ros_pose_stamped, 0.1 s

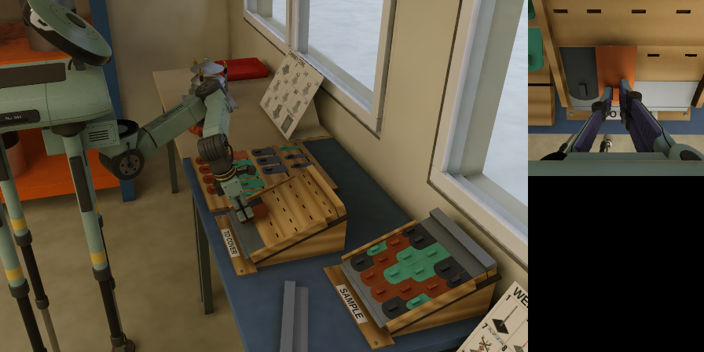R 544 -269 71, 34 -2 -94, -5 -100 0, 11. Base. Camera 169 -1491 942, 29 81 -50, 94 -34 0
pose: {position: {x: 0.5437, y: -0.2688, z: 0.0708}, orientation: {x: 0.985, y: -0.027, z: 0.173, w: 0.003}}
gripper: {position: 0.0113}
base: {forward: 0.0000, left: 0.0000, turn_left: 0.000}

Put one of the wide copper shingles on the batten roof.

pose: {position: {x: 0.5457, y: -0.2690, z: 0.0648}, orientation: {x: 0.985, y: -0.026, z: 0.172, w: 0.007}}
gripper: {position: 0.0004}
